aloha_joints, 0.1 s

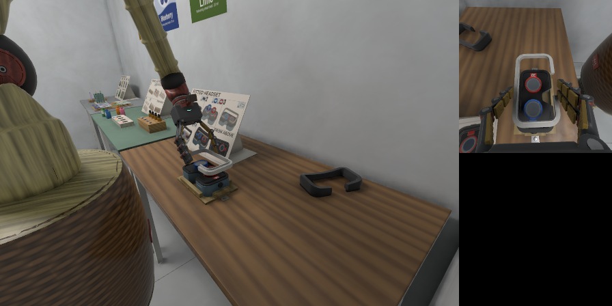R joints -46 13 49 93 -38 54 -30, 401 186 117, 12 -58 -80, -96 -26 4, 98. Torso joints 258. Camera 236 -450 407, 35 85 -41, 91 -40 -6
[-0.800, 0.220, 0.849, 1.631, -0.655, 0.945, -0.519, 0.75, 0.258]

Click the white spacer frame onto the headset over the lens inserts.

[-0.823, 0.270, 0.846, 1.587, -0.625, 0.948, -0.496, 0.66, 0.258]
